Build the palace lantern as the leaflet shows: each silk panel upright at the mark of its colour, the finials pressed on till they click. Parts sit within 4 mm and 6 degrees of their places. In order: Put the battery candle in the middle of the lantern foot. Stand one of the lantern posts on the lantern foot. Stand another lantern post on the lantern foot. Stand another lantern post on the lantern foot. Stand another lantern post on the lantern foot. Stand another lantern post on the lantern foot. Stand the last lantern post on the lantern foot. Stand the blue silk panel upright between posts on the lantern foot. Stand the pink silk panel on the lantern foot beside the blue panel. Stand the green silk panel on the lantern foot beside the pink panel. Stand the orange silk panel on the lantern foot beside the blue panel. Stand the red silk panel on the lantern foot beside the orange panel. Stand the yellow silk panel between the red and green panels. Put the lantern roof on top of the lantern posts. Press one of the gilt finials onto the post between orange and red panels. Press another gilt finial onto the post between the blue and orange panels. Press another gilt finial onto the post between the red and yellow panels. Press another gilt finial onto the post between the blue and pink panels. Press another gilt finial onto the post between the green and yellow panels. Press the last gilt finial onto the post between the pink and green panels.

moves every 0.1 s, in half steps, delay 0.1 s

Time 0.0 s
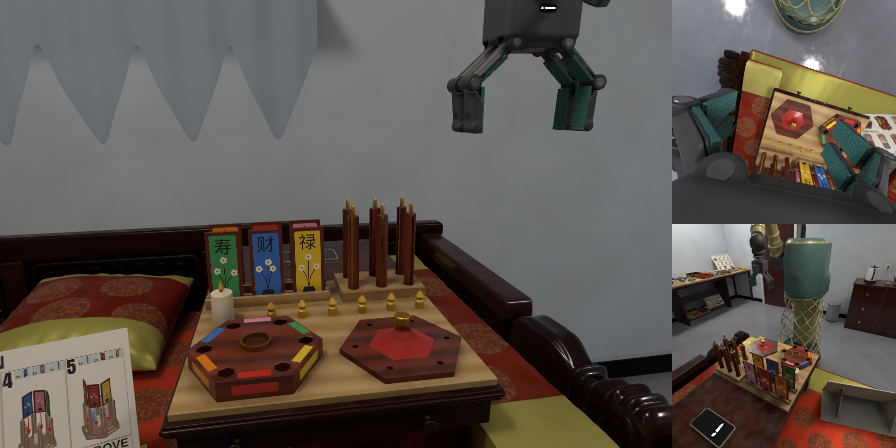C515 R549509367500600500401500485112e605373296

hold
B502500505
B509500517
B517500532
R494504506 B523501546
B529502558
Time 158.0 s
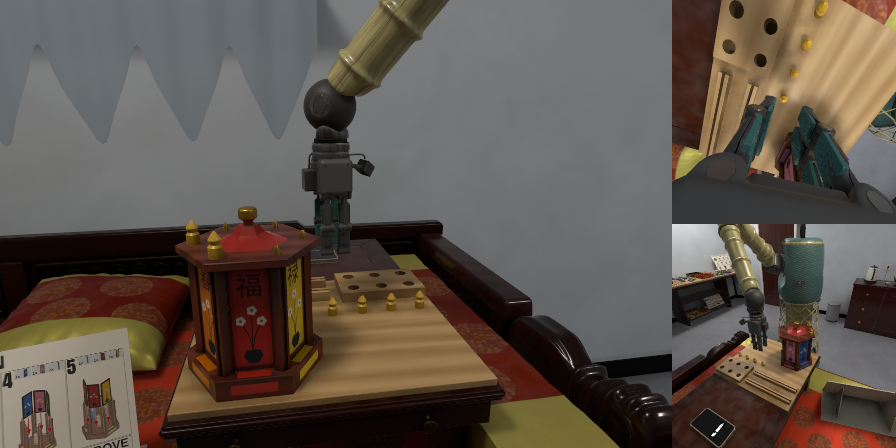C515 R496564429500600500525500403033e571422394

R498574498e470542515
R500548498e480528509
R500520498e492512504
R500504498e498504502
hold
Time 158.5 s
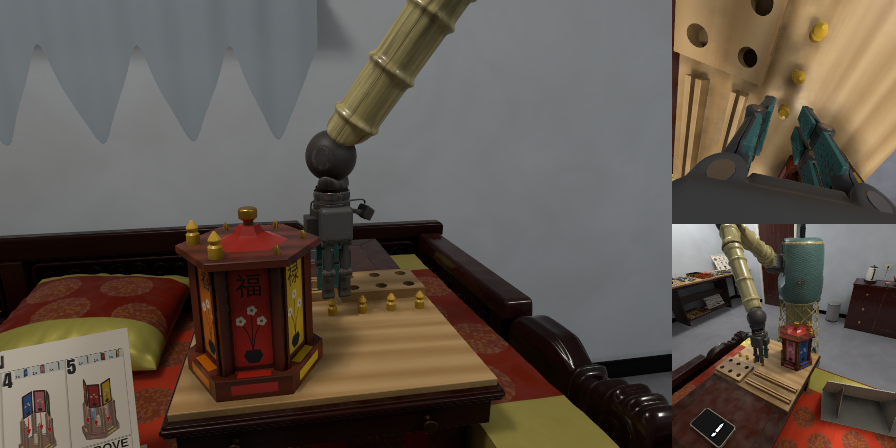C515 R496579429500600500525500403033e566429396

hold
hold
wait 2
R498520500
R498540500
R498546498
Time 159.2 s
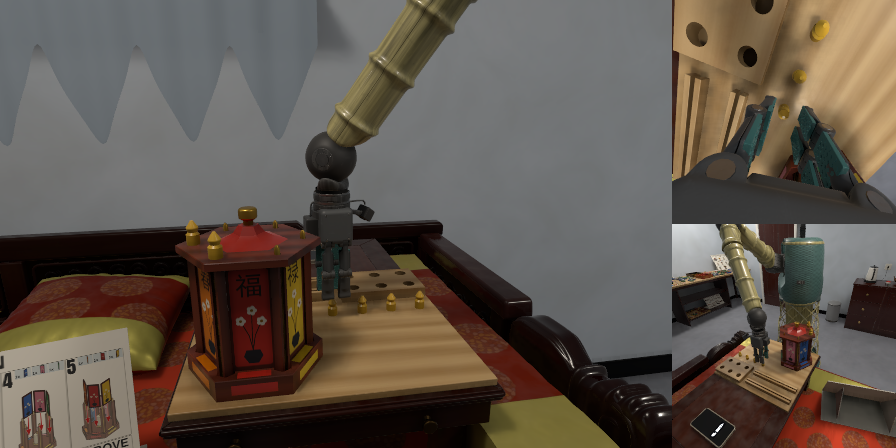C515 R496581429500600500525500403033e564432397

R498536498
R500520498
hold
hold
R500498500500500500476
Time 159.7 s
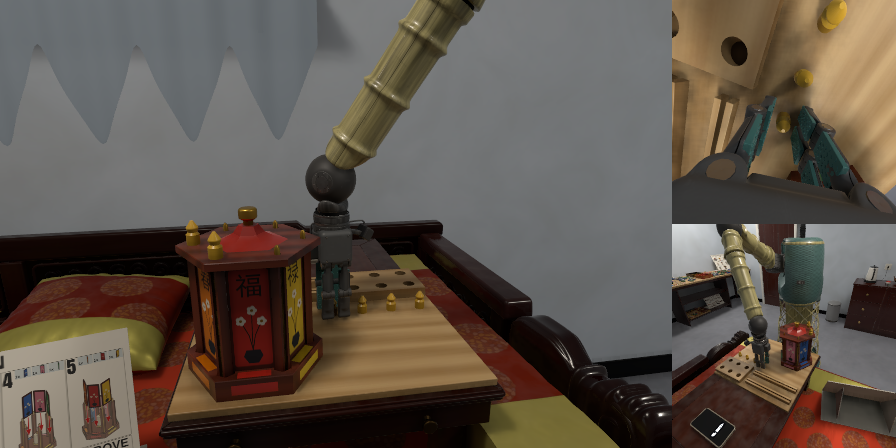C515 R496588428500600500525500403033e562435398

hold
hold
hold
hold
hold
R500474500
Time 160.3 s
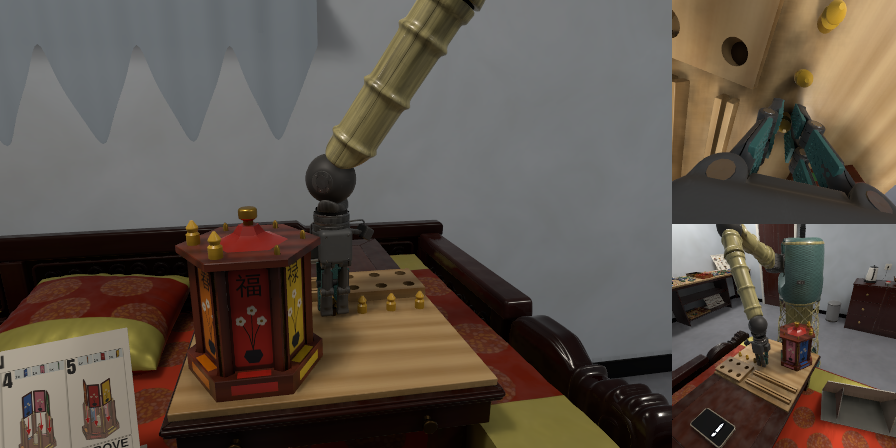C515 R496588428500600500525500403014e562435398

R500446500
R500418498
R500402498e539442479
R500394500e545442477
R500392500e543442475
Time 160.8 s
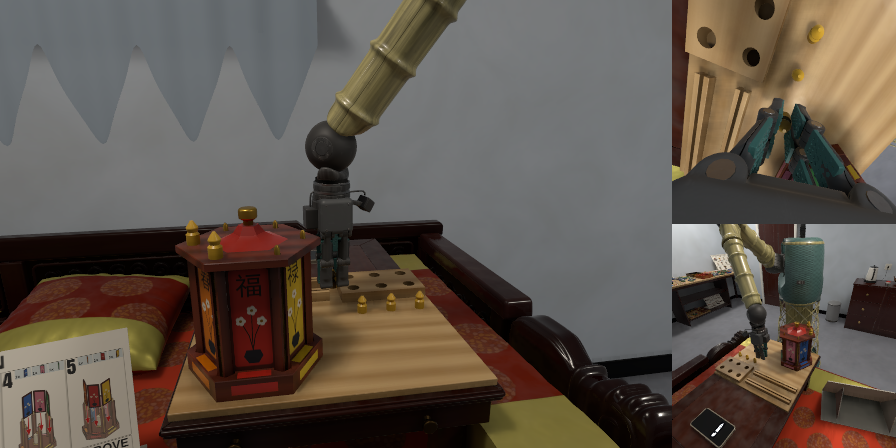C515 R496569429499600501525501403014e571421393

R500392498e541446473
R498392496e539448471
R494396484e531448467
R489404468e523446463
R480432439
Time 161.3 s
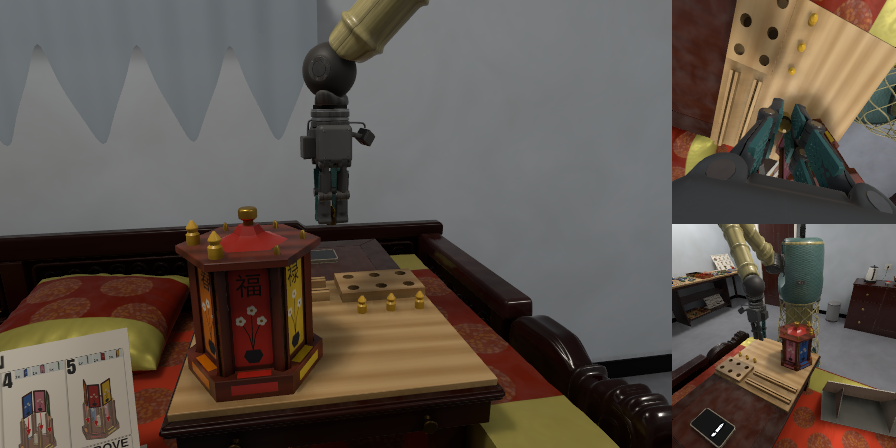C515 R495539426499600500525501403014e581406384

R468462415
R465488403
R465500399
R467506399
R467506397e459478465
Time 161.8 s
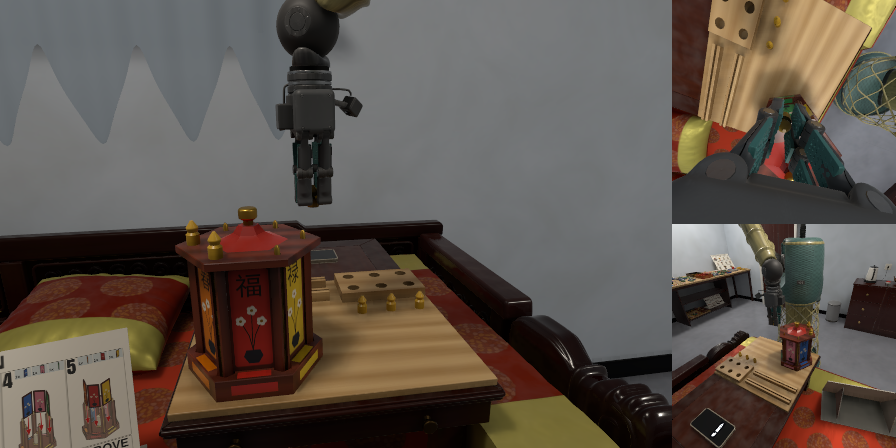C515 R488533402500600501525501403014e572395372

R465506397e459480465
R467506405e459482465
R476504427e467486473
R483502453
R493500478
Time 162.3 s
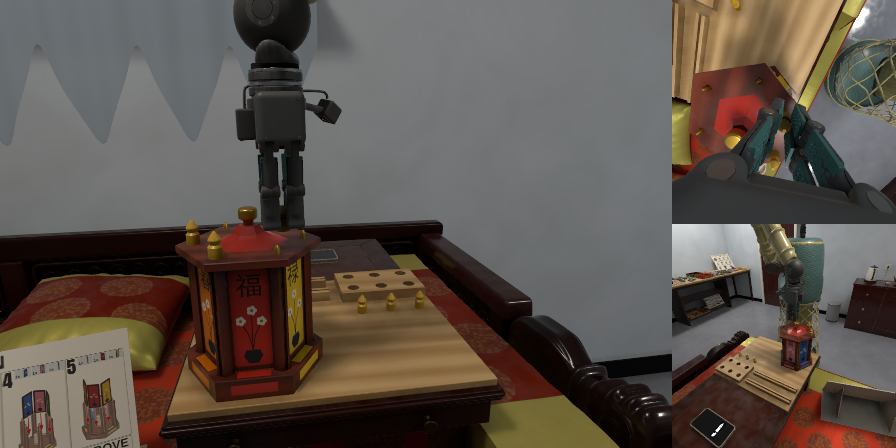C515 R480534377500600501525500403014e561390363

R498500494
hold
hold
hold
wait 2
R500514500
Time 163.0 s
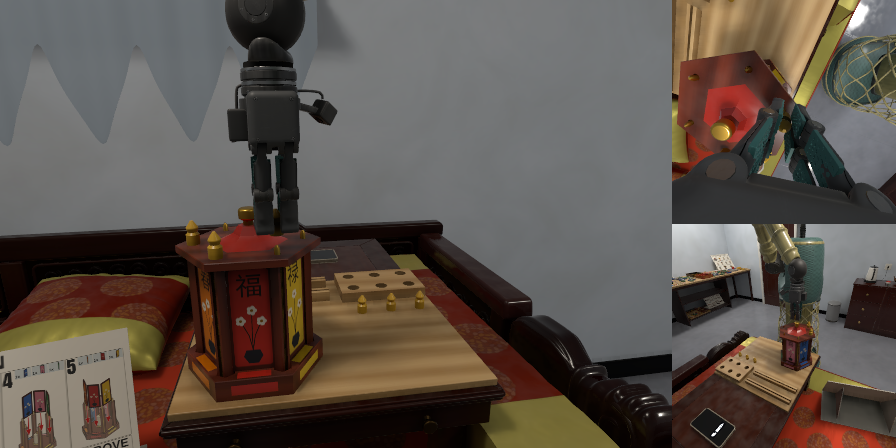C515 R480534376500600500525500403014e561390363

R500528502
R498530502
R498524500
R500522498
R500520498
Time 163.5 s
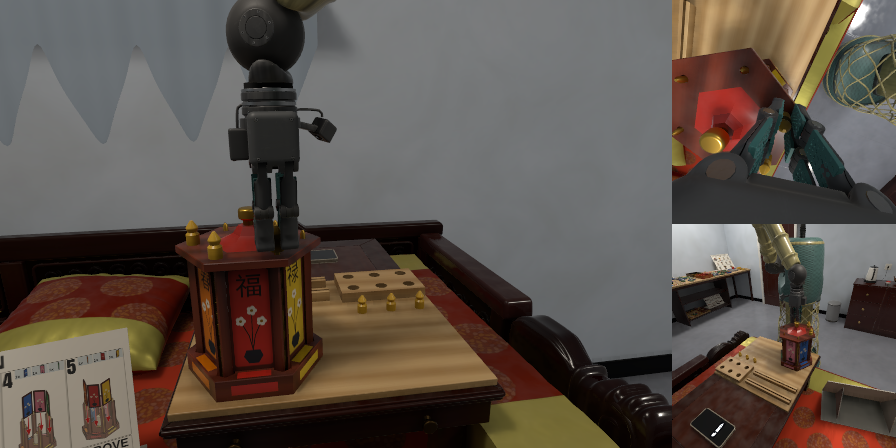C515 R480541376500600500525500403014e557393364

hold
hold
R502504502
R502494500
R500492500
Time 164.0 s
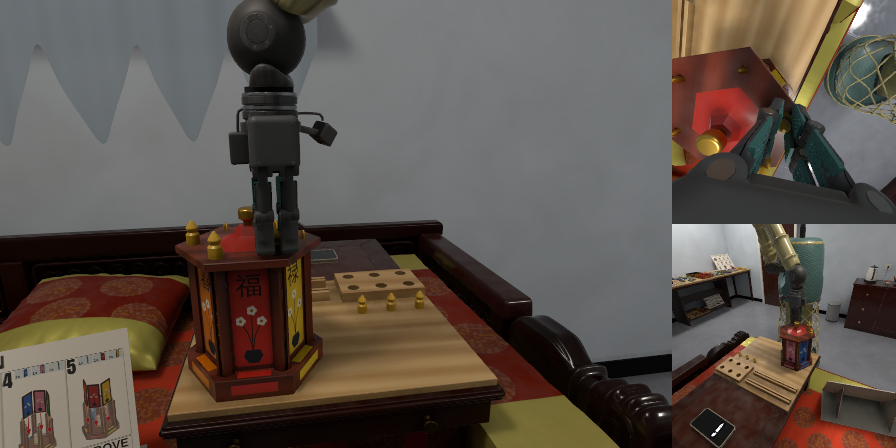C515 R480541376500600500525500403013e558393364

R500492498
hold
R500496500
hold
hold
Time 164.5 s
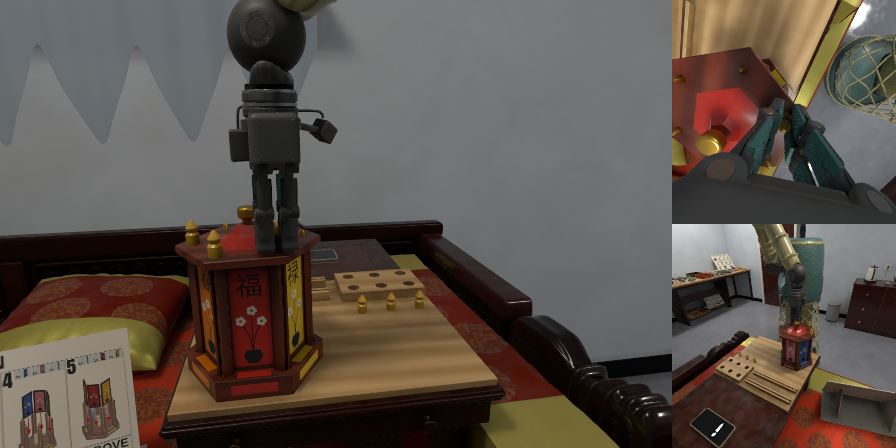C515 R480540376500600500525500403013e558392364

hold
R500502498
R500508498500500500519
R500506500
hold
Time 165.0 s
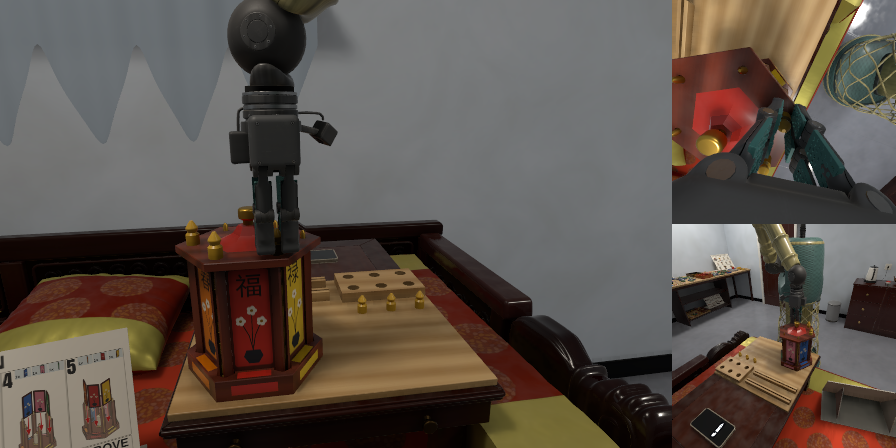C515 R480541376500600500525500403030e557393364

hold
hold
hold
R500474500
R502448502
R513434518
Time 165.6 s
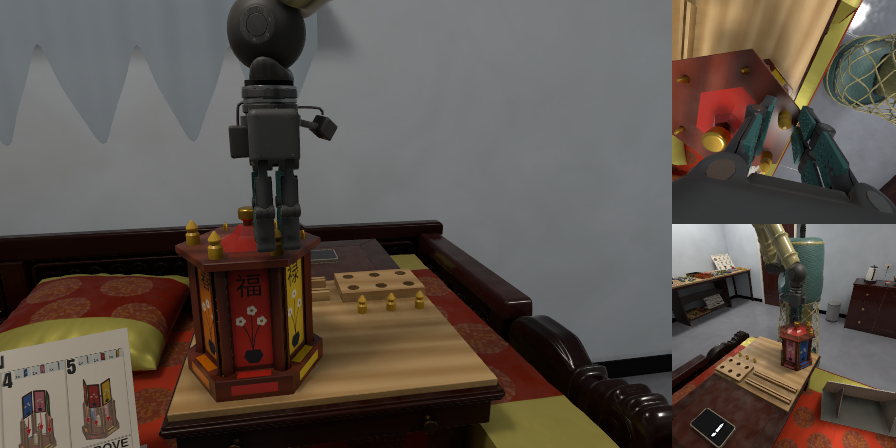C515 R480536376500600500525500403033e561390363

R525436541e564486506
R538470567500502500500e559504524
R548510583500504498500e545520537
R549534587500504498500
R551540588
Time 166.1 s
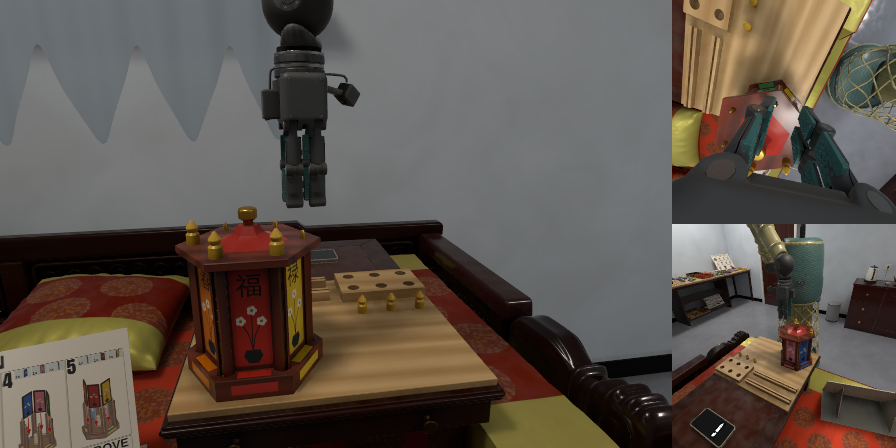C515 R490531395500600500523500403033e575392370

R552540584500502500500
R550538585502504500500
R550542585502504500500
R548544583502504500500e529542541
R544554575
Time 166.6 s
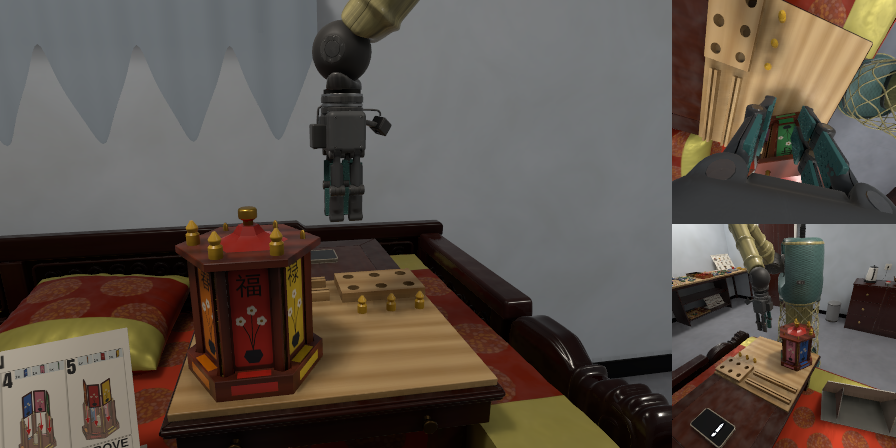C515 R503542419499600500520500402033e584403382

R540570567500502498500
R529586549502504500500
R517598531502504500500
R506600512
R500596502502502500500e461554529
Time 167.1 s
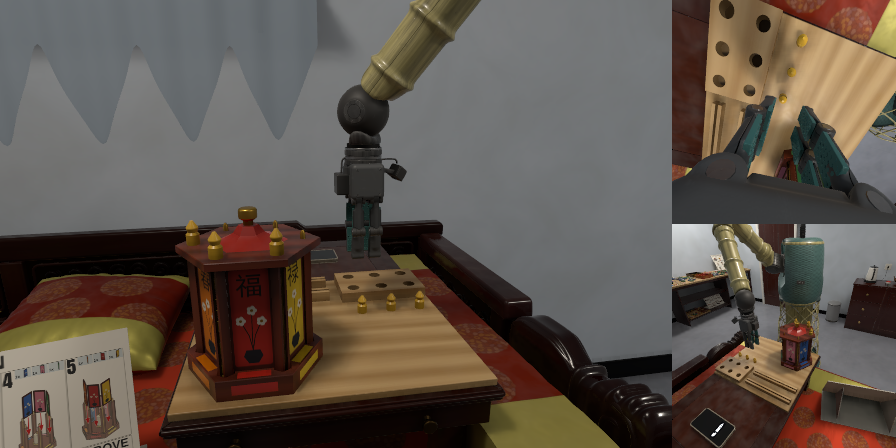C515 R510566431500600499517499401033e580419393

R498576498e469544521
R498550498
R498524498
hold
hold
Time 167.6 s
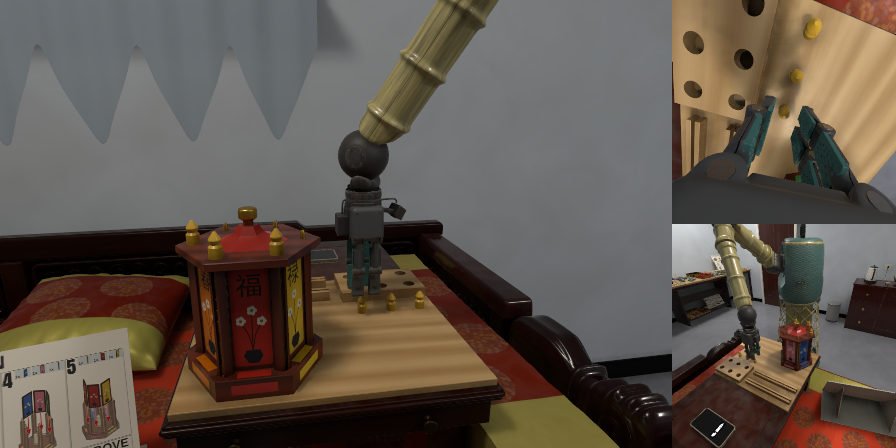C515 R510579431500600500516500401033e575426397

hold
hold
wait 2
R500520498
R498542498
R498546500
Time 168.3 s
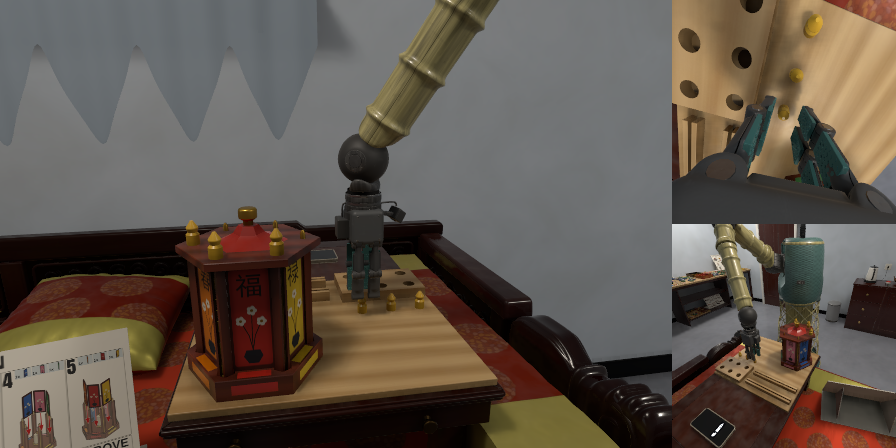C515 R510583430500600500516500401033e573429398

R500536500
R502518498
R500506498
hold
R500500500500500500476
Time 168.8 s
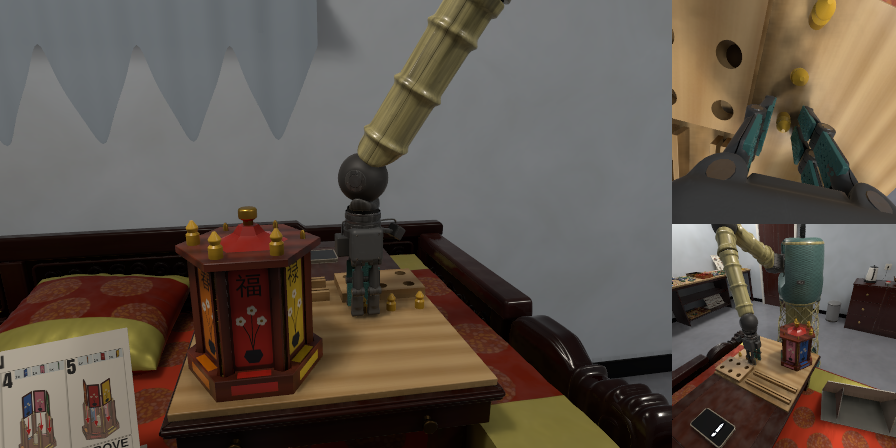C515 R510588430500600500516500401033e570432399

hold
hold
hold
hold
hold
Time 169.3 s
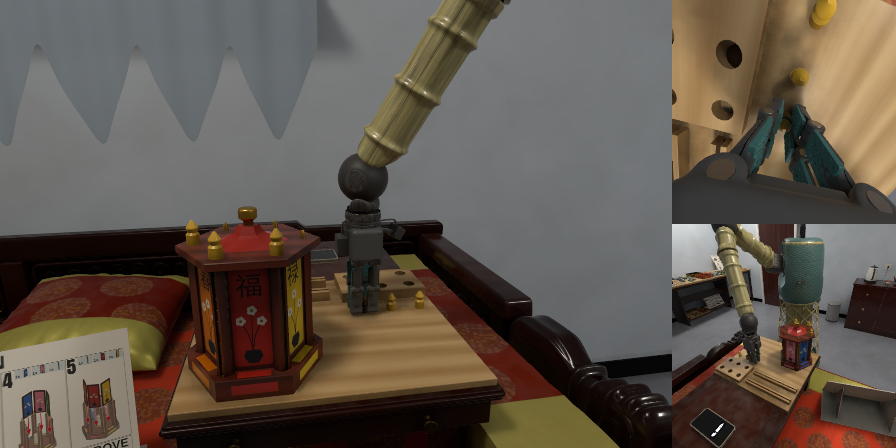C515 R510588431500600500517500401014e571432399

R494476500
R484452500
R462434497
R440426494e491470482
R426426494e481474481
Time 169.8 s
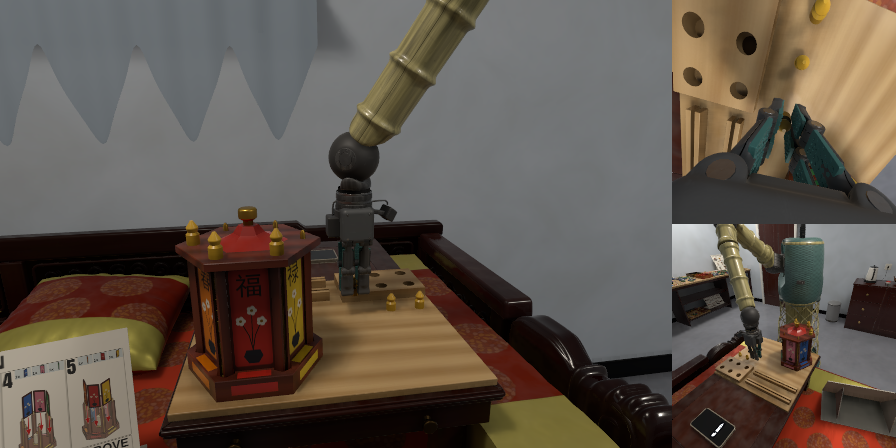C515 R502575430500600500516500401014e570425395

R420430494e473478481
R420434492
R418432492
R420432488
R422430486
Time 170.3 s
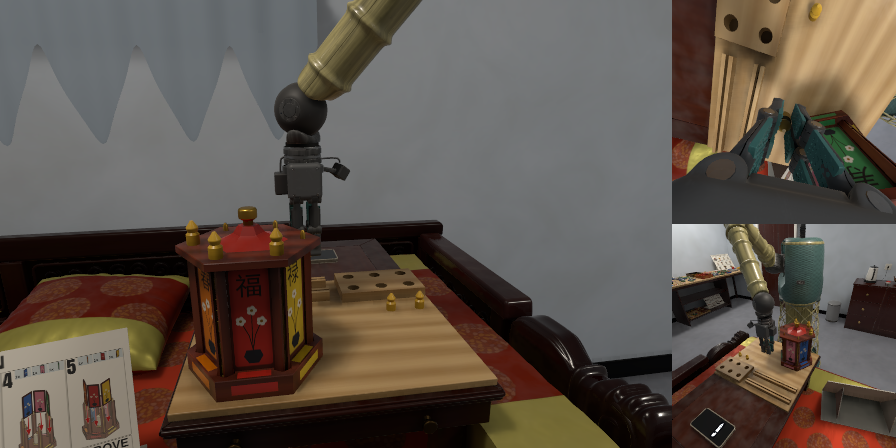C515 R480556427500600500516500401014e561419389

R425432480
R425432474
R431432462e473476473
R439434448
R456444433
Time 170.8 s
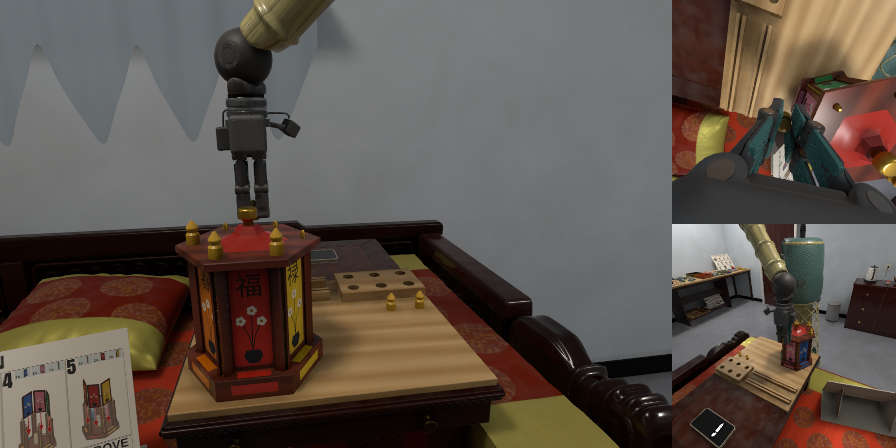C515 R461537418500600501516501401014e553412381

R470462423
R482490441
R489512466
R496518488
hold
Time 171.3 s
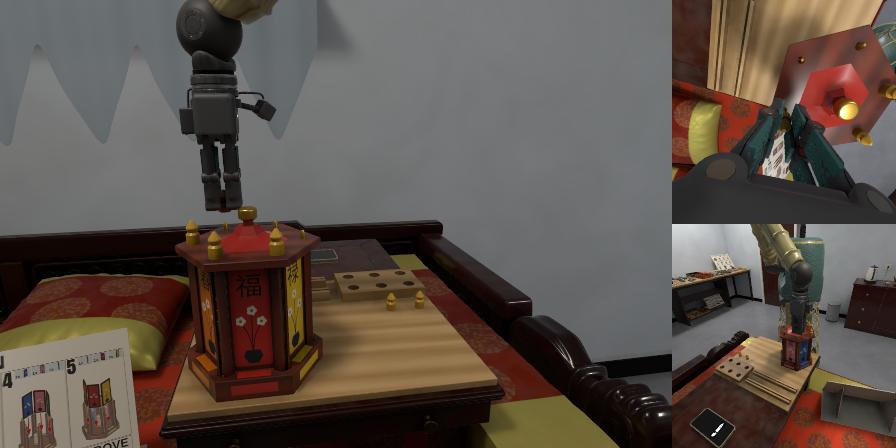C515 R456535405500600501516500401014e549407374

hold
hold
hold
R500500500
hold
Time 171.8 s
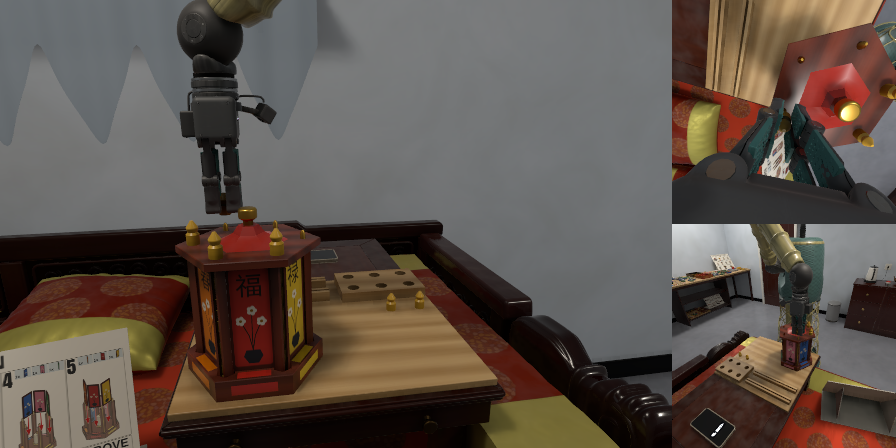C515 R456535405500600500516500401014e549407375

hold
R498514500
R498528500
R498530500
R500522500
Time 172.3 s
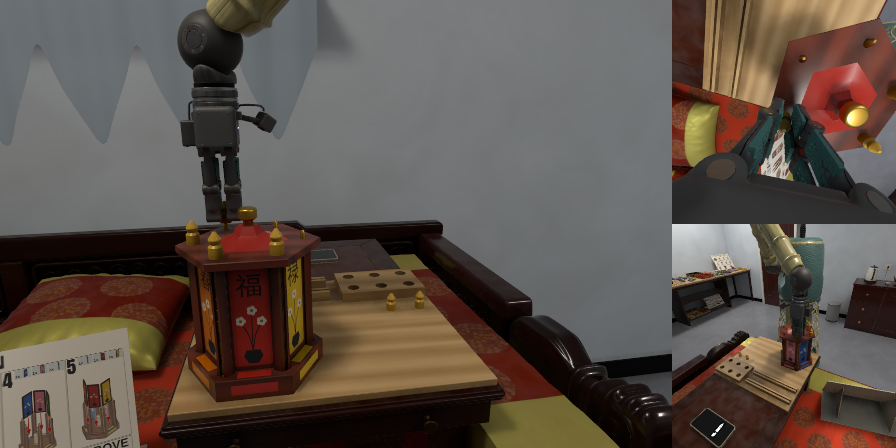C515 R456539405500600500516500401014e547409375

R500520498
R500520498
hold
hold
R502504500
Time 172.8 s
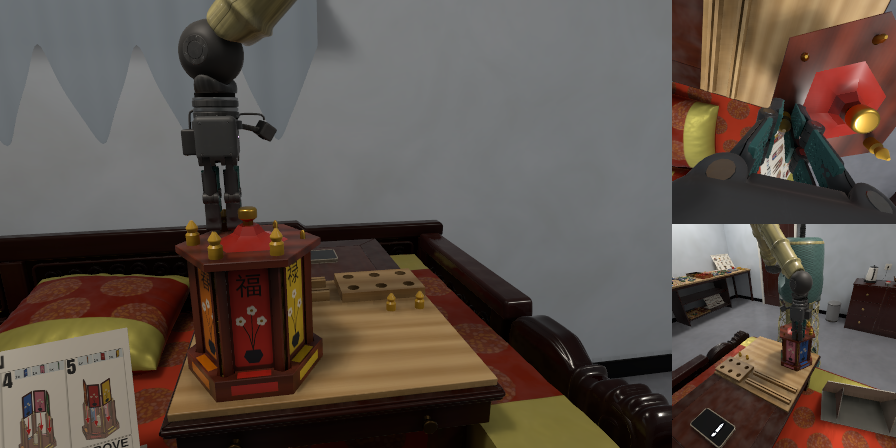C515 R456541405500600501517501401014e546410376

R502494500
R500492500
hold
hold
R500496500
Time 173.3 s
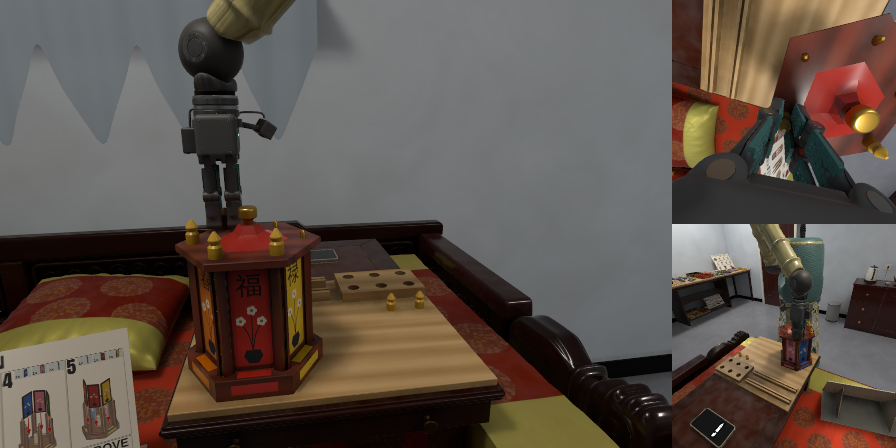C515 R456540405500600500516500401014e546410375

hold
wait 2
R500502498
R500506500500500500518
R500506500
hold
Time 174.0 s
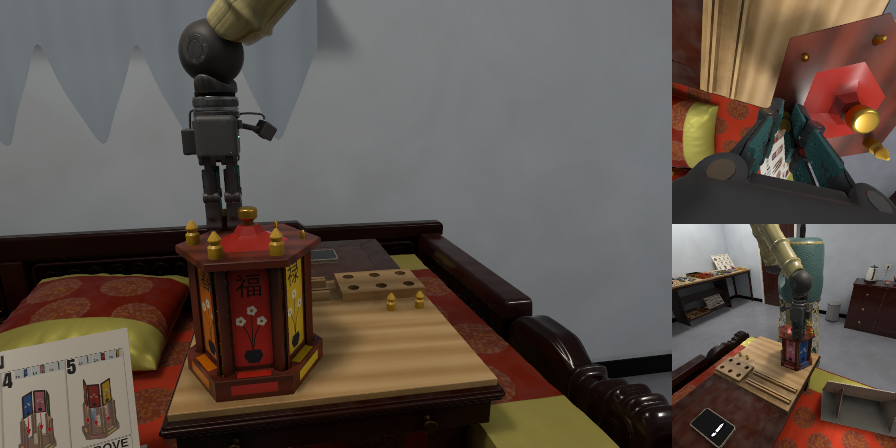C515 R456541405500600500516500401026e546410376

hold
hold
hold
R500476500e512494500
R502452500
R520434505
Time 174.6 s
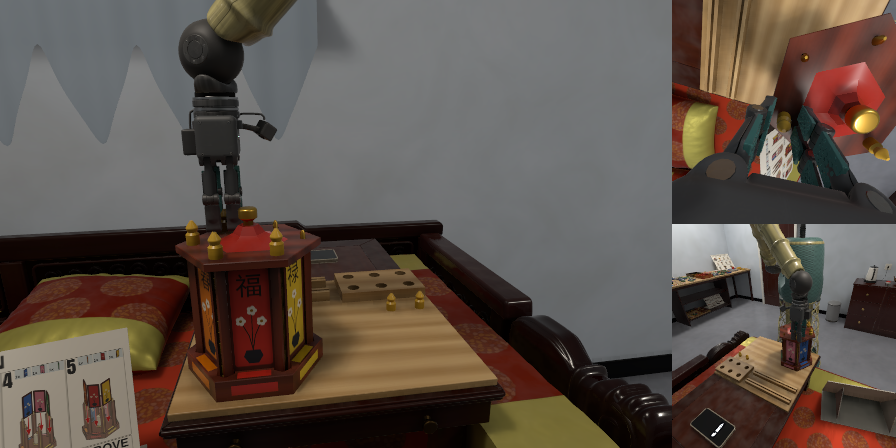C515 R456538405500600500516500401032e549408375

R538432513
R563466524
R583506534
R589530537e563502526
R589538535e561508526
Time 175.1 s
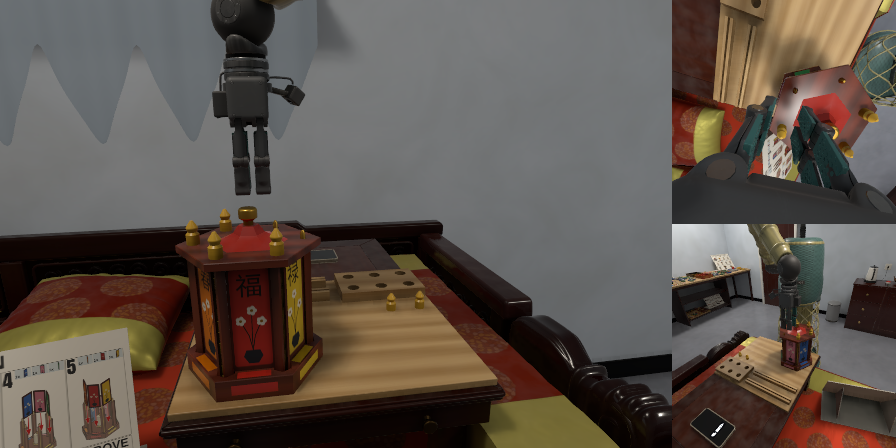C515 R472530412500600500516501401032e565403378

R587540533e555510524
R587540533
R587540535
R587540535
R589540533
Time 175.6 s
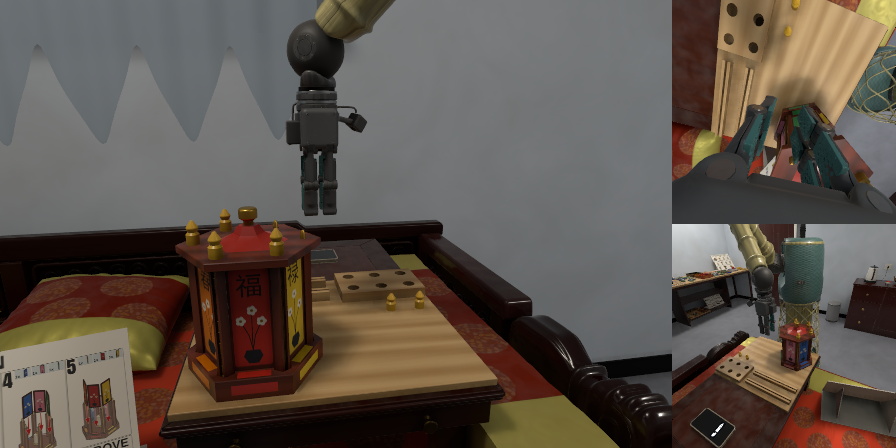C515 R496541421499600500516500401032e580406384

R587540533e555516520
R581546530e549522521
R577556530e537528523
R563572526e519536527
R548584517e501544530
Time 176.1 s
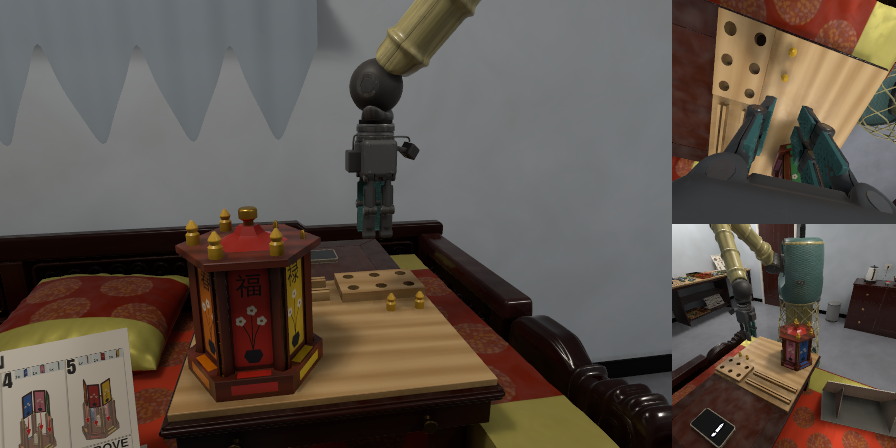C515 R518555431499600500517500401032e592413391

R526592509e481548529
R510588504e469548527
R502568500e471538521
R500544498e480526513
R500520498
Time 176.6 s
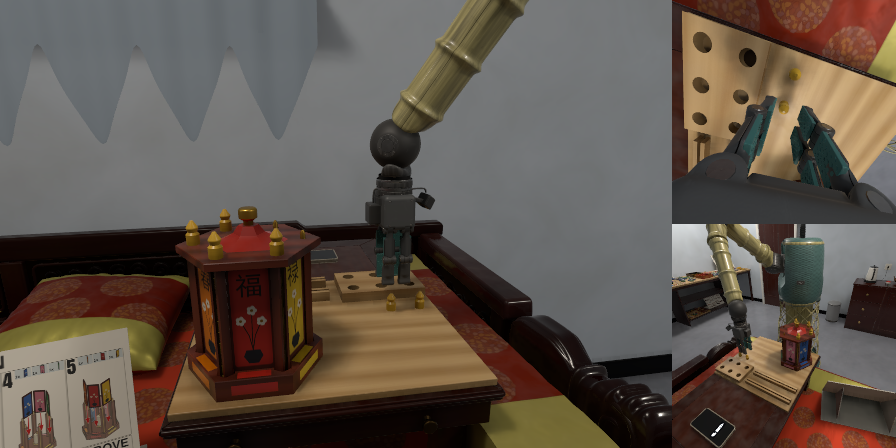C515 R524577433500600500516500401032e587424397

R500506498
hold
hold
hold
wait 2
R500520500
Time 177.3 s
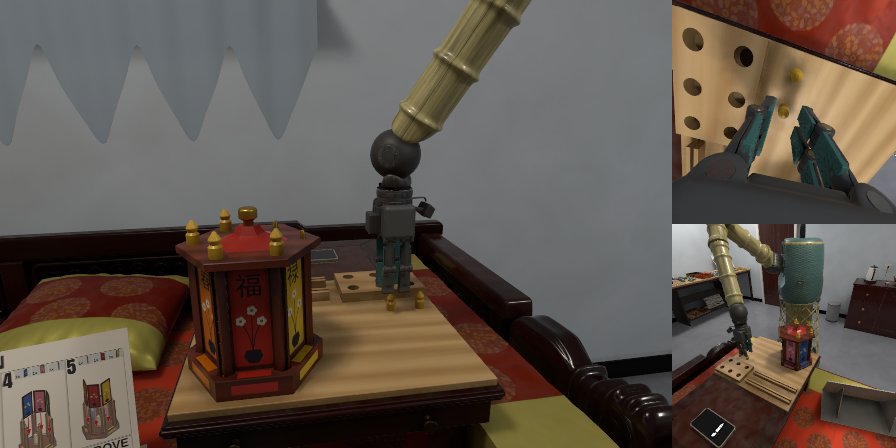C515 R524578433500600500517500401032e586425397

R498540500
R498546500
R498536500
R500518498
hold
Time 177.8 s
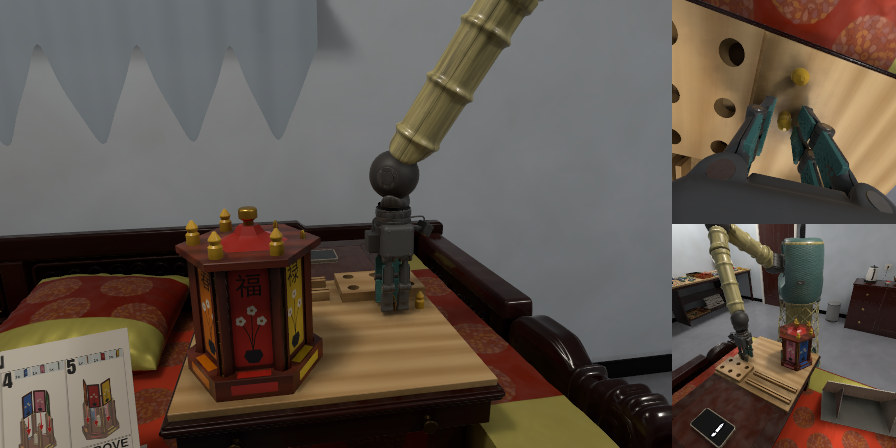C515 R524588433500600500516500401032e582431400

hold
R498498500500500500476
hold
R500500500
hold
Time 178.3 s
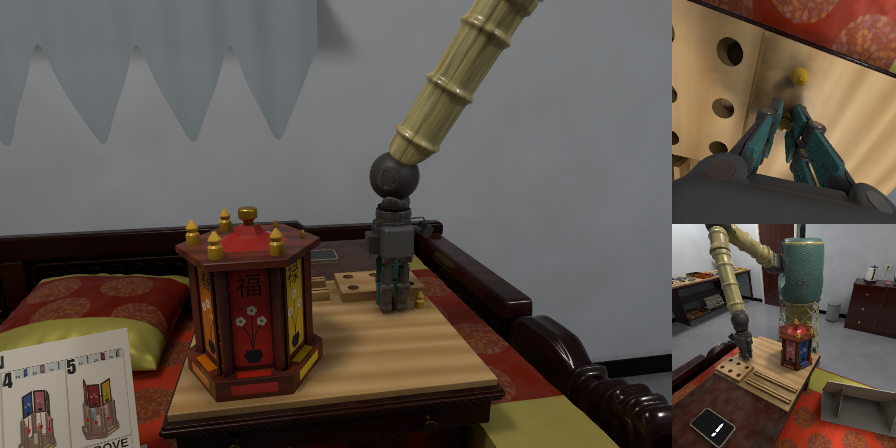C515 R523588433500600500516500401014e582431400

hold
hold
R500476500
R500450498
R498426496
R492410492e535448475
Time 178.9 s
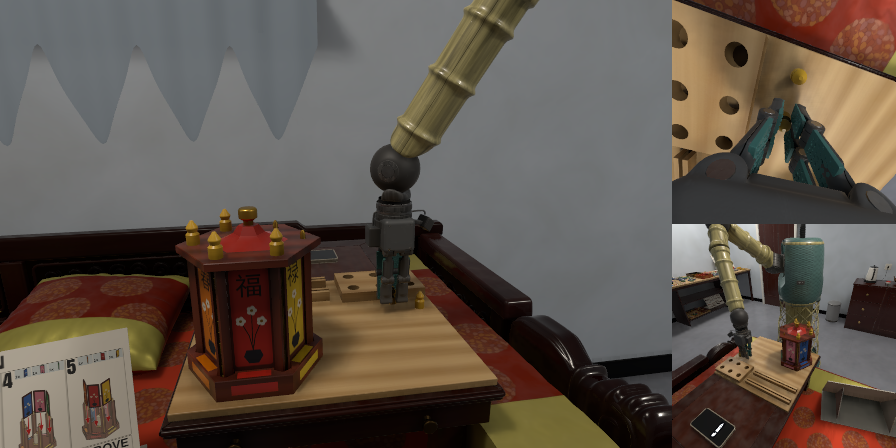C515 R524581432499600500516500401013e585424397

R482404483e529444469
R475410473e513444466
R461420461e497448464
R449428451e485452464
R444438442e475458465
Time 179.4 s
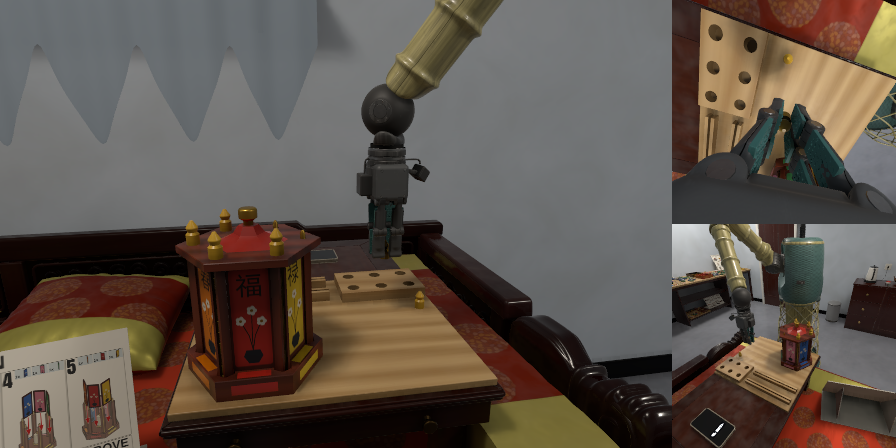C515 R517557425499600500516500401013e588409387

R440444440e471460467
R440446438e469462467
R440446438e471464465
R440446438e471466465
R440448438e473470465
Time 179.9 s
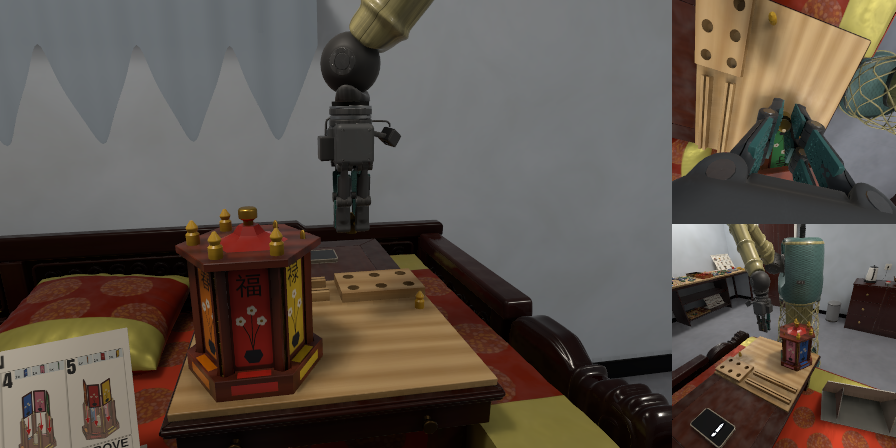C515 R501541408500600501516501401013e579398377

R440454436e469474467
R444464440e467480471
R459490459
R475512477
R490514492
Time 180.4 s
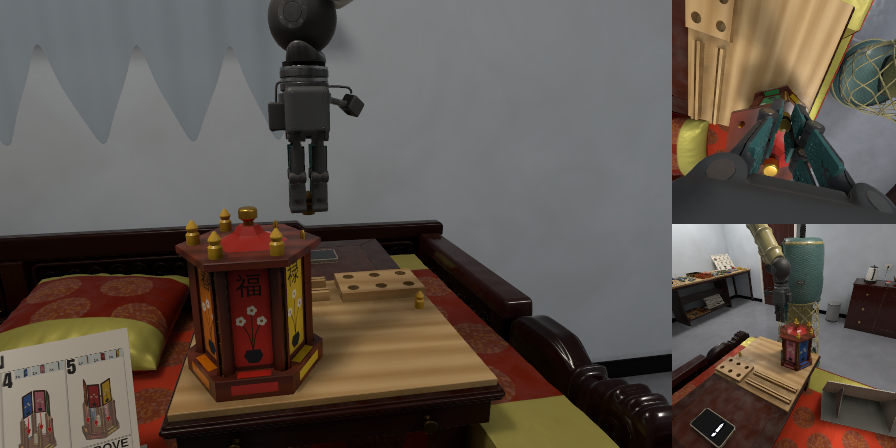C515 R487533393500600500516500401013e570393370

R498506498
hold
hold
hold
hold
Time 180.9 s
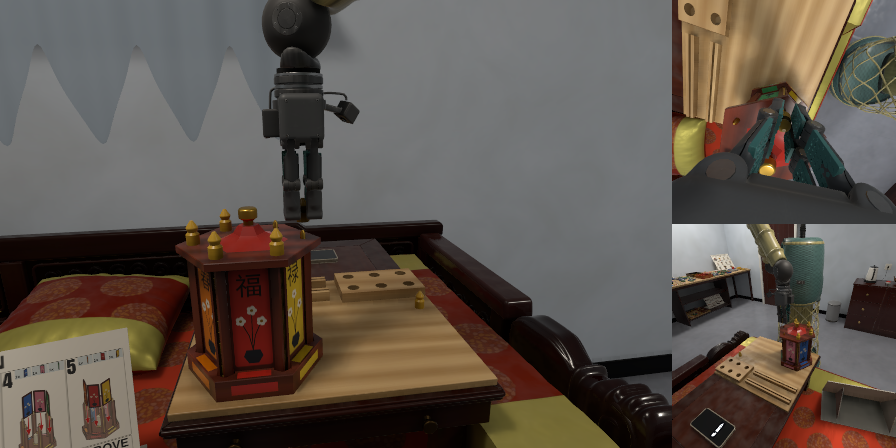C515 R487534393500600500516500401013e570394370

hold
hold
R500514500
R498528502
R498530502
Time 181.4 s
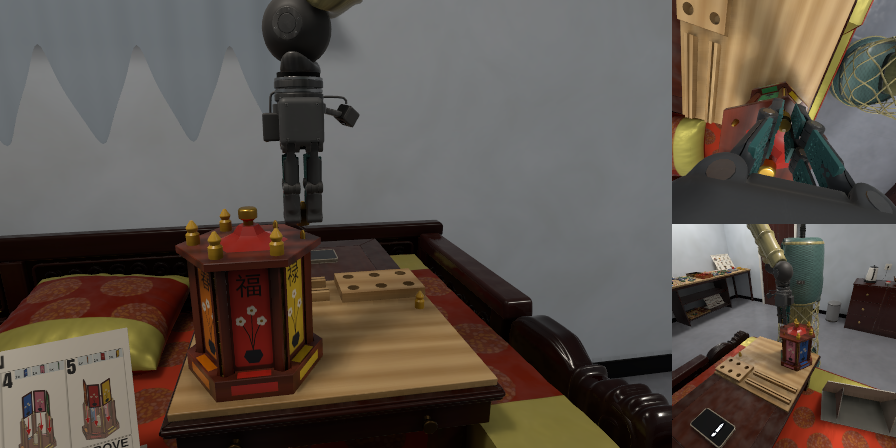C515 R487538393500600500516500401013e568395371

R500524500
R500520498
R500518498
R500520500
R500518500
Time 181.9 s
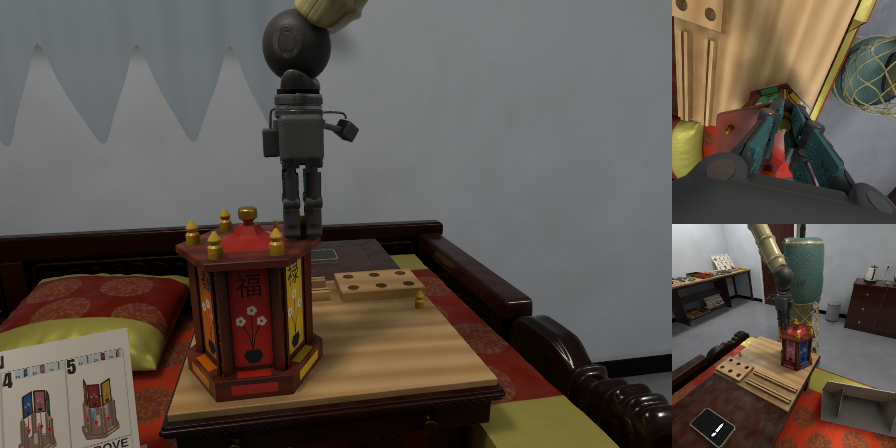C515 R486541393500600500516501401013e566396372

R502506500
R502496500
R500494500
R500494498
R500494498
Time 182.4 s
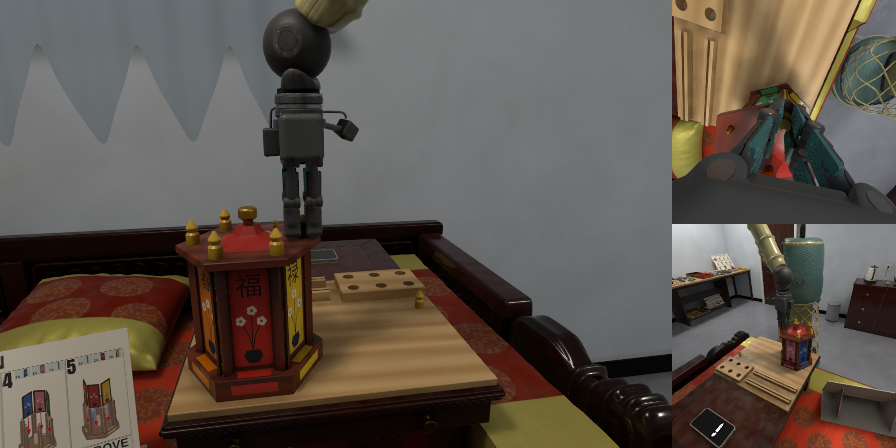C515 R486540393500600500516500401013e567396372

hold
hold
hold
hold
R500502498
R500506500500500500519
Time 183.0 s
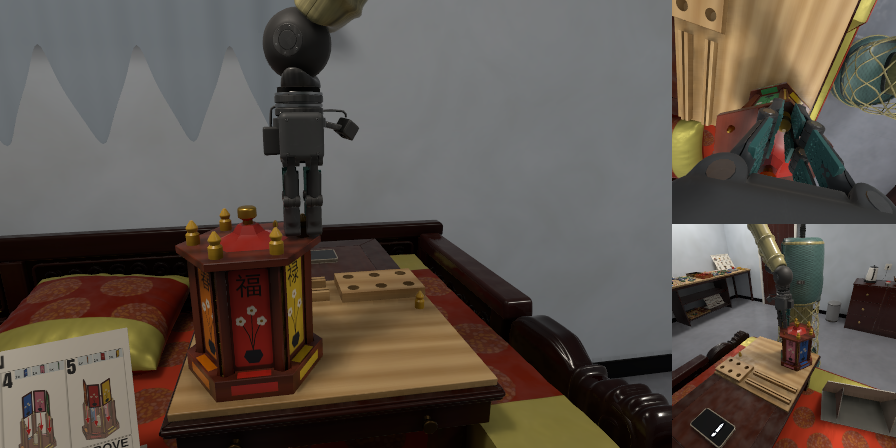C515 R486540393500600500516500401013e567396372

R500506500
hold
hold
hold
hold
R500476500
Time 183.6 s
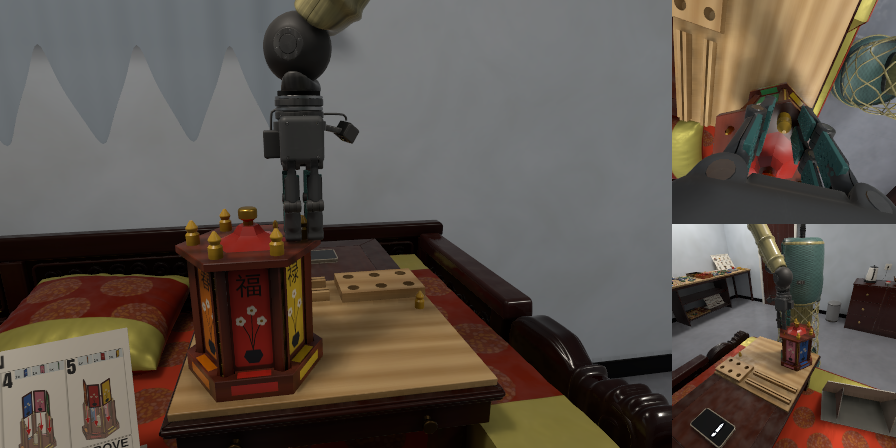C515 R487541393500600500516500401032e566396372

R502452500
R516434500e548474485
R534436505e560474486
R556480514e554486498
R573532520e542506515
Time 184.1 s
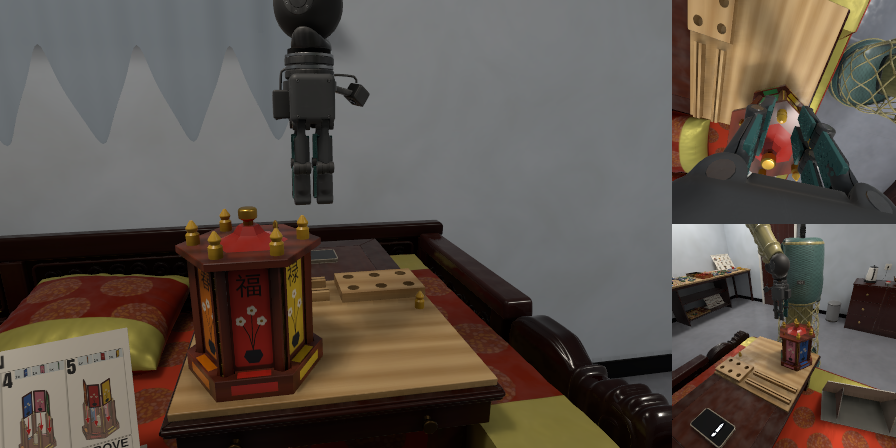C515 R494529395499600500516500401032e579391369

R573560532e531520527
R565566542e523528533
R561566546e519534537
R559566548e517536537
R557564552e517538537
